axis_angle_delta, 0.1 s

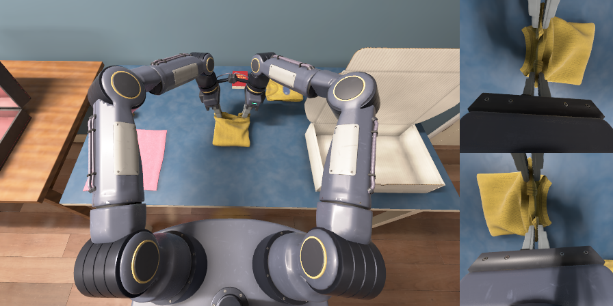R 608 -62 60, -9 22 -97, 100 0 -9, 6. L 609 43 59, -10 -23 -97, -100 2 9, 7. Base. Head 0 60. Camera 41 0 736, 49 0 -87, 0 -100 0

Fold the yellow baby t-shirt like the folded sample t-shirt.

right position: 0.2 0.0 -1.2; rotation: -0.03 1.00 -0.04 0.5; gripper: 0.8
left position: 0.3 0.0 -1.1; rotation: 0.03 1.00 0.07 0.4; gripper: 0.8
base: 0.0 0.0 0.0
